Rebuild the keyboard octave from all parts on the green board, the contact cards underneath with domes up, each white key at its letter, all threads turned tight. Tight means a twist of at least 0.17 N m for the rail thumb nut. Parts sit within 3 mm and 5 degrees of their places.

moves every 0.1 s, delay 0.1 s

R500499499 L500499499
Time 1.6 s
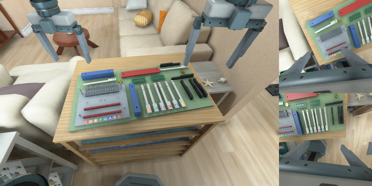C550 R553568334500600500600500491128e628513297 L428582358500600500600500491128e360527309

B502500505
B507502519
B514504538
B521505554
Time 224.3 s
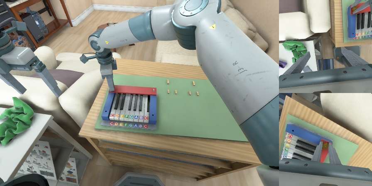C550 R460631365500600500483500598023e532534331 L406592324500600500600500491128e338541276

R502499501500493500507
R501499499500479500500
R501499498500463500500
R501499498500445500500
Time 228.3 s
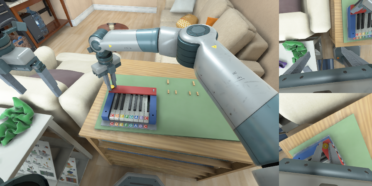C550 R460631365500600500574500568023e538551334 L406593324500600500600500491128e338541276

R501499499500575499500
R501499499500579499500e496494498
R501499499500580499500
R501499499501580499500
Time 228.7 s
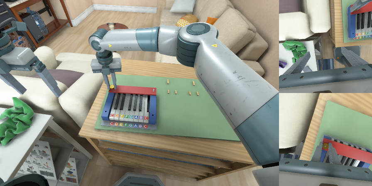C550 R460631365500600500600500497023e538550334 L406592324500600500600500491128e338541276

R500499499501580499500
R500499499501581500500
R500499500500581500500
R500499500500581500500
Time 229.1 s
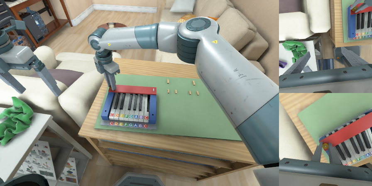C550 R460630365501600500565500424023e537547333 L406592324500600500600500491128e338541276

R500499500500581500500
R500499500501580500500
R500499500501580500500
R499499501501580500500
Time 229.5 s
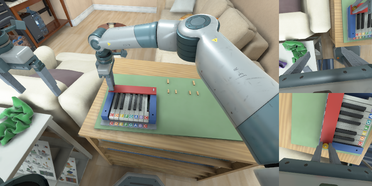C550 R460630365501600499486500401023e537545333 L406592324500600500600500491128e338541276

R499499501501581500500e494491498
R500499501501581500500
R500499501502581500500
R500499501502581500500
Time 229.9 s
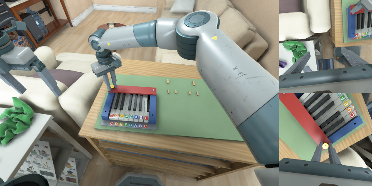C550 R460631365500600499417500445023e536544333 L406592324500600500600500491128e338541276

R500499502502581500500
R500499502501580499500
R501499502501580499500
R501499502501581499500e489488496
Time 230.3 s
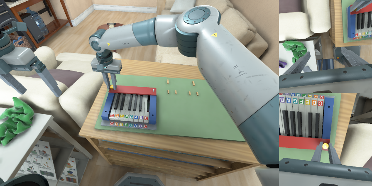C550 R460631365500600499403500526023e535541333 L406593324500600500600500491128e338541276

R501499502501582499500
R501499501501576499500
R501499501501566499500
R502499501501545499500
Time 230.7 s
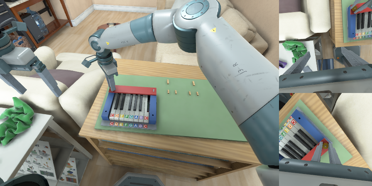C550 R460631365500600500454500589023e533536332 L406593324500600500600500491128e338541276

hold
R502499501501511500500
hold
hold
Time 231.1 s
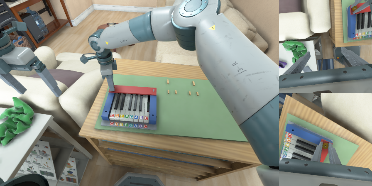C550 R460631365500600500482500598023e532534331 L406593324500600500600500491128e338541276

hold
R502499501501497500510
R502499501501493500507
R502499501500479500500
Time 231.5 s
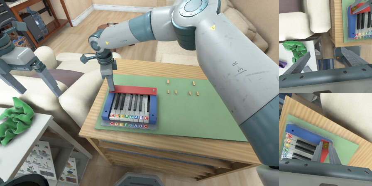C550 R460631366500600500482500598033e532534331 L406593324500600500600500491128e338541276

R501499499500463500500
R500499498500445500500
R500498498500431500500
R501499499500423500500
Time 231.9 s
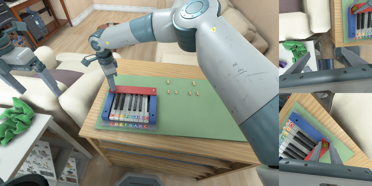C550 R460631366500600500446500584030e533536331 L406593324500600500600500491128e338541276

R501499499500420500500
R501499499500420500500
R501499499500420500500
R501499499500420500500
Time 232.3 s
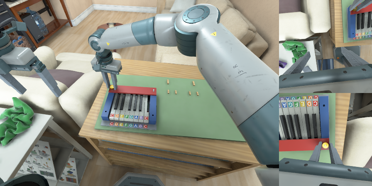C550 R460631366501600500402501517030e535540332 L406593324500600500600500491128e338541276

R501499499500420500500
R501499499500420501500
R501499498500419500500
R501499499500419500500
